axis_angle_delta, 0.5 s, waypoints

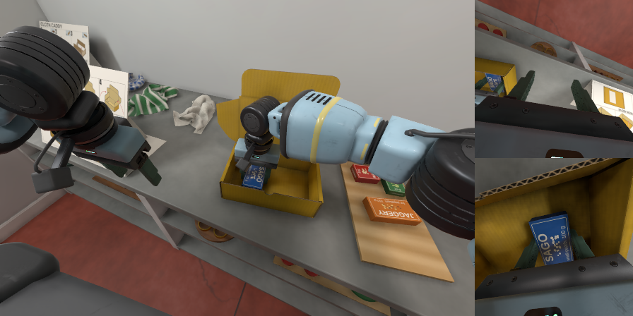R 564 66 800, 0 1 -100, -2 100 1, 57. L 389 277 943, 18 0 -98, -1 100 0, 70. Base. Camera 220 22 1220, 68 19 -71, 27 -96 0

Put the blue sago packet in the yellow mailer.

right position: 0.0 -0.1 0.0; rotation: 0.04 0.08 1.00 0.8; gripper: 7.4
left position: 0.0 0.0 0.0; rotation: -0.96 0.14 0.25 0.2
base: 0.0 0.0 0.0
